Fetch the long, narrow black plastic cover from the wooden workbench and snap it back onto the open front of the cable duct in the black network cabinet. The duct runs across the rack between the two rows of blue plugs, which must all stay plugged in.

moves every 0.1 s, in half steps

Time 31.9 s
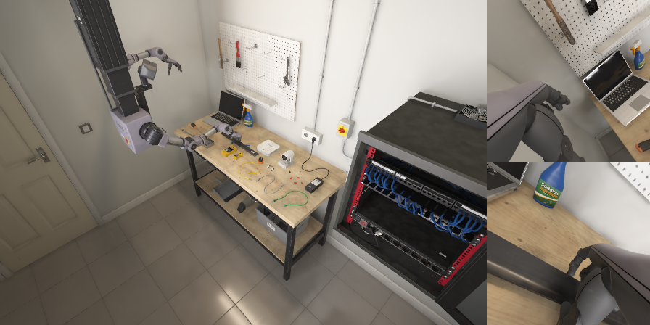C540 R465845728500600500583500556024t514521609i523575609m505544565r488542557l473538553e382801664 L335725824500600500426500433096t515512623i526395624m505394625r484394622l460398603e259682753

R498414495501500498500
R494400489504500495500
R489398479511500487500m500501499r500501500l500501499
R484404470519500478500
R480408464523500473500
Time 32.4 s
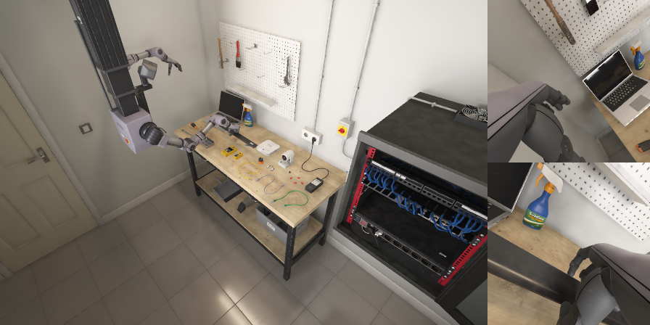C540 R463820724509599508583487555024t514521609i523575609m505544563r488543556l472539551e378805662 L335725824500600500426500433096t515512623i526395624m505394625r484394622l460398603e259682753

R478406462526500472500
R479400460526500472500
R479400460526500472500
R479402460526500472500
R479404460526500472500
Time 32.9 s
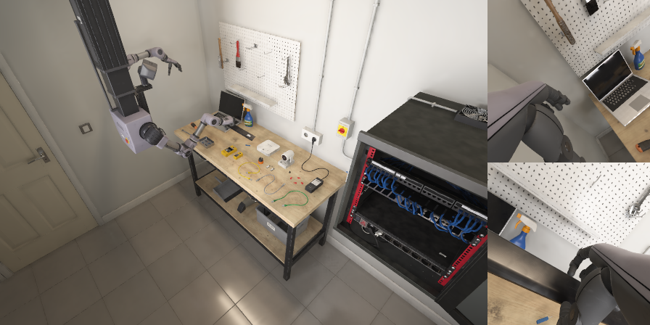C540 R459795715533589531575455548024t514521609i523575609m505545563r488543556l472540551e369813657 L335725824500600500426500433096t515512623i526395624m505394625r484394622l460398603e259682753

R479402460526500472500
R478404462526500472500
R480404462526500472500
R481406460526500472500
R481404460526500472500
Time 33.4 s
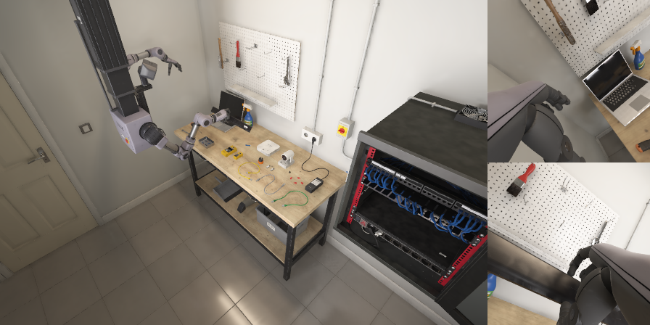C540 R454770705554569549560428534024t514521609i523575609m505545563r488543556l472540551e366816654 L335725824500600500426500433096t515512623i526395624m505394625r484394622l460398603e259682753

R481404460527500470500t506526489l500501500
R479404460527500470500
R481406460526500472500
R481404460526500472500
R482404463527500470500
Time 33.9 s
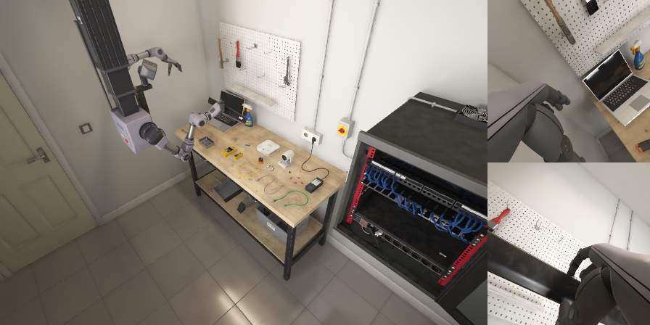C540 R449744695568540562539409515024t515520609i523575609m505545563r488543556l472540551e369817652 L335725824500600500426500433096t515512623i526395624m505394625r484394622l460398603e259682753

R482406463527500470500
R480406462527500470500
R483416466523500475500
R487428472519500478500
R491442479515500482500
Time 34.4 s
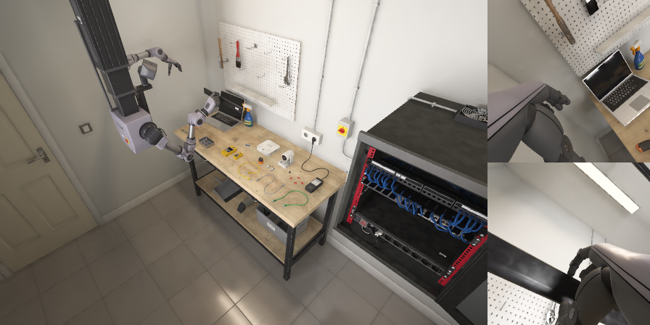C540 R445720687574509567517402495024t515520609i523575609m505545563r488543556l472540551e377815649 L335725824500600500426500433096t515512623i526395624m505394625r484394622l460398603e259682753

R493458484512500485500
R495476492
R499492497503500497500
R500498500
hold
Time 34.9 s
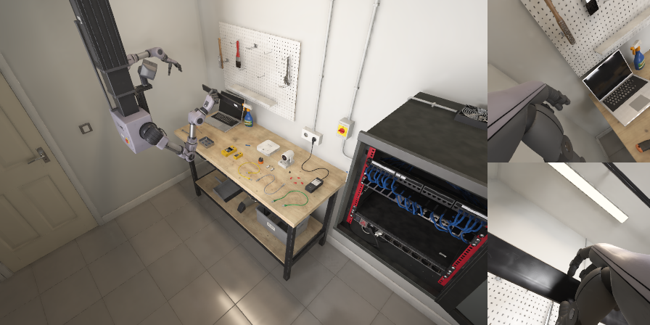C540 R444714685574500567510401489024t515520609i523575609m505545563r488543556l472540551e379814648 L335725824500600500426500433096t515512623i526395624m505394625r484394622l460398603e259682753

Rt505527489l501497503
hold
Rl501497503
hold
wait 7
B500497500
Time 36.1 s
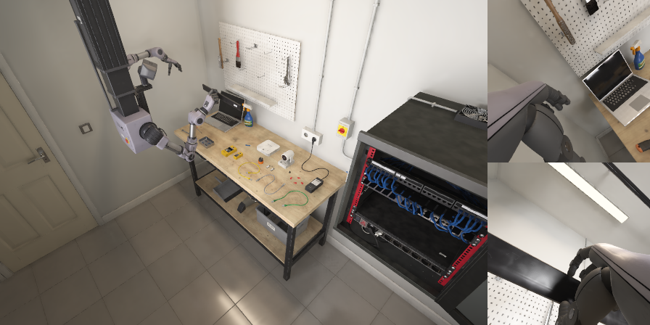C540 R444714685574500567510401489024t515520609i523575609m505545563r488543556l473536555e379814648 L335725824500600500426500433096t515512623i526395624m505394625r484394622l460398603e259682753

B499493500
B498489500
B498485500
B498481500
B497477500
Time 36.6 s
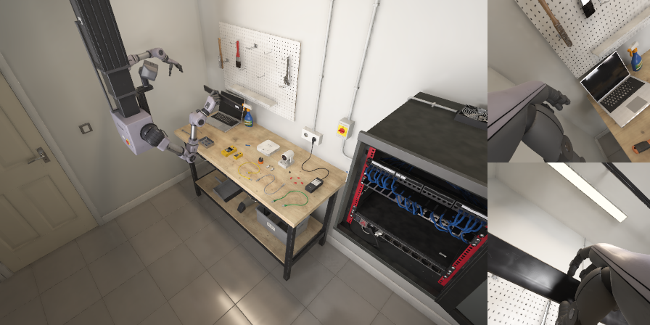C540 R448714680574500567510401489024t516520609i523575609m505545563r488543556l473536555e383814643 L339725820500600500426500433096t515512623i526395624m505394625r484394622l460398603e263682748

B496472500
B496469500
B496465500
B495462500
B494458500
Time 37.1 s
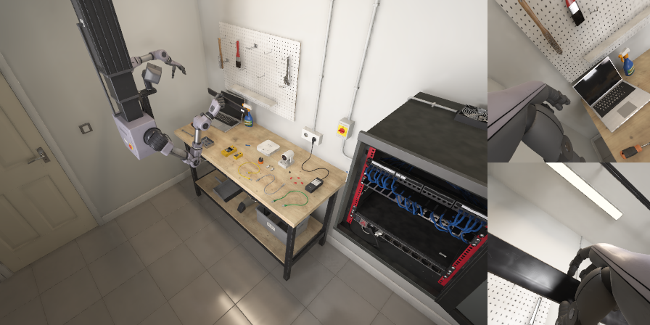C540 R457714666574500567510401489024t516520609i523575609m505545563r488543556l473536555e392814630 L348725806500600500426500433096t515512623i526395624m505394625r484394622l460398603e272682734

B494454500
B494451500
B493447500
B492445500
B492442500
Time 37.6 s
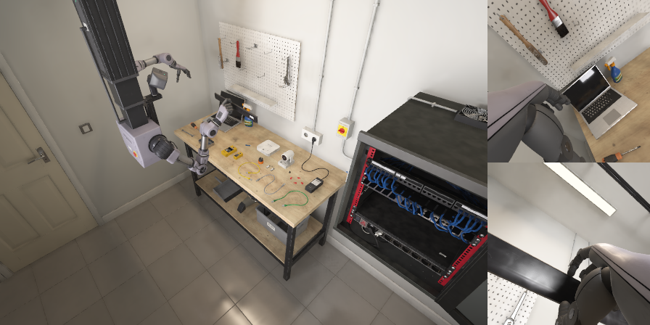C540 R472714645574500567510401489024t516520609i523575609m505545563r488543556l473536555e407814608 L363725785500600500426500433096t515512623i526395624m505394625r484394622l460398603e287682713

B492439500
B492437500
B491434500
B491433500
B491429500
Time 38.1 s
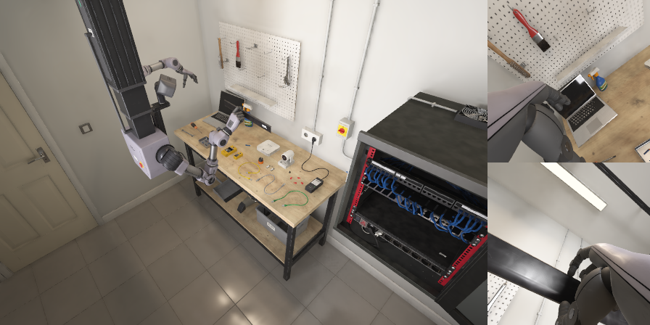C540 R491714618574500567510401489024t516520609i523575609m505545563r488543556l473536555e426814581 L382725757500600500426500433096t515512623i526395624m505394625r484394622l460398603e306682685

B491429500
B490426500
B490423500
B490422500
B490422500
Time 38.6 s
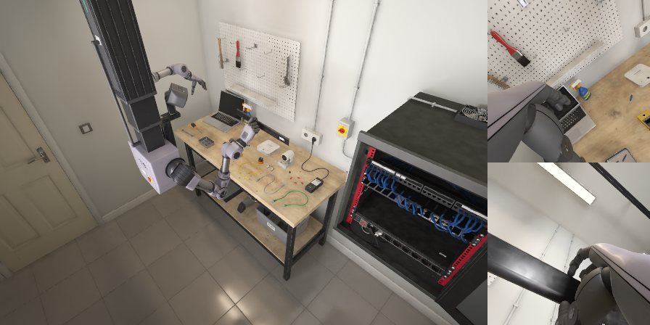C540 R511714589574500567510401489024t516520609i523575609m505545563r488543556l473536555e448814549 L401725729500600500426500433096t515512623i526395624m505394625r484394622l460398603e328682654

B489423500
B489422500
B489421500
B489419500
B490420500
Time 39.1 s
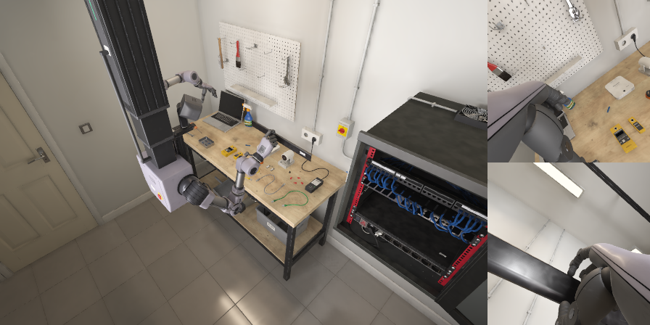C540 R536714552574500567510401489024t516520609i523575609m505545563r488543556l473536555e471814516 L427725692500600500426500433096t515512623i526395624m505394625r484394622l460398603e351682620

B490419500
B490421500
B489423499
B489422500
B490423500
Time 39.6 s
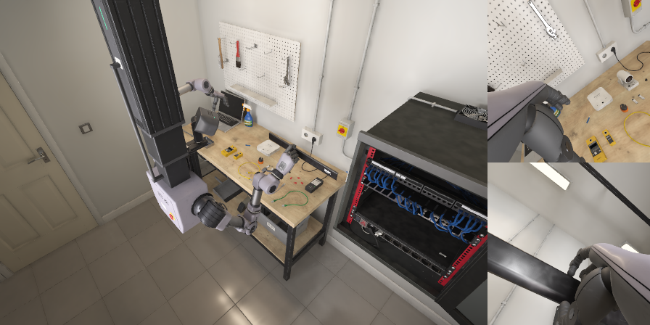C540 R559714518574500567510401489024t516520609i523575609m505545563r488543556l473536555e494814482 L450725658500600500426500433096t515512623i526395624m505394625r484394622l460398603e375682587

B490423500
B490426500
B490428500
B491428500
B491430500
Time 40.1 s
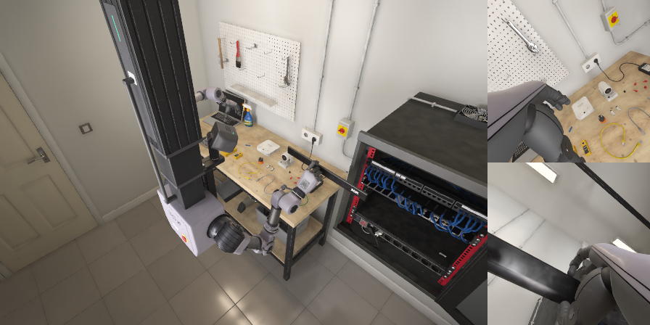C540 R581714487574500567510401489024t516520609i523575609m505545563r488543556l473536555e516814450 L472725627500600500426500433096t515512623i526395624m505394625r484394622l460398603e397682555

B491434500
B491435500
B492439500
B493442500
B493444500
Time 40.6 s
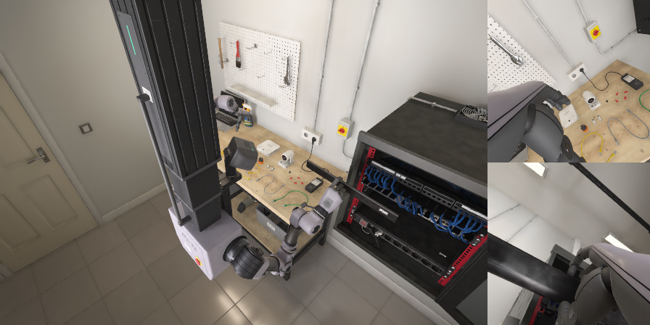C540 R600714460574500567510401489024t516520609i523575609m505545563r488543556l473536555e535814423 L491725600500600500426500433096t515512623i526395624m505394625r484394622l460398603e415682528

B493447500
B493450500
B494454500
B494458500
B495460500
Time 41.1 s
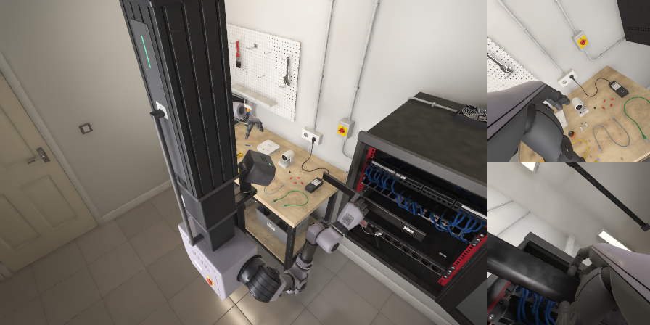C540 R613714441574500567510401489024t516520609i523575609m505545563r488543556l473536555e549814402 L504725581500600500426500433096t515512623i526395624m505394625r484394622l460398603e430682507

B495464500
B496468500
B496473500
B497476500
B497480500
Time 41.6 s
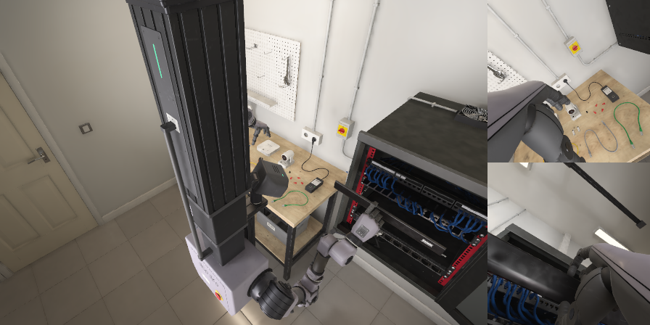C540 R624714426574500567510401489024t516520609i523575609m505545563r488543556l473536555e558814389 L515725566500600500426500433096t515512623i526395624m505394625r484394622l460398603e439682494

B498484500
B499488500
B499492500
hold
hold
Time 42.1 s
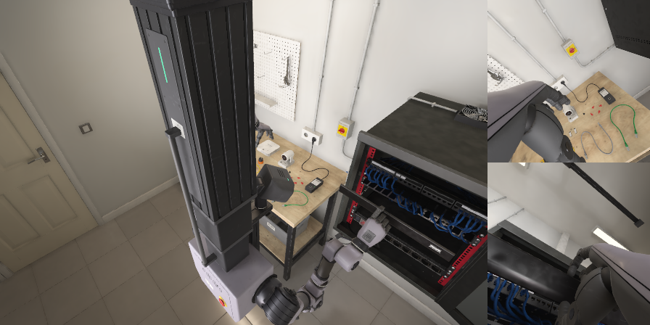C540 R627714421574500567510401489024t516520609i523575609m505545563r488543556l473536555e562814385 L518725561500600500426500433096t515512623i526395624m505394625r484394622l460398603e442682489

hold
hold
hold
R522504511
R547508523497498501500
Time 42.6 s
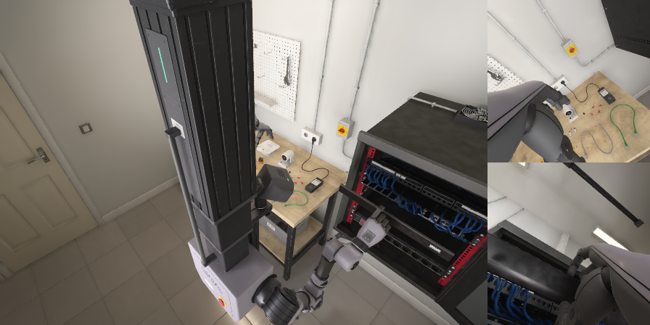C540 R627714421574500567510401489024t516520609i523575609m505545563r488543556l473536555e562814384 L518725561500600500426500433096t515512623i526395624m505394625r484394622l460398603e442682489

R576512536495498502500
R590514544495498502500
R588514545497498503500
R576512542
R560508538499498502500
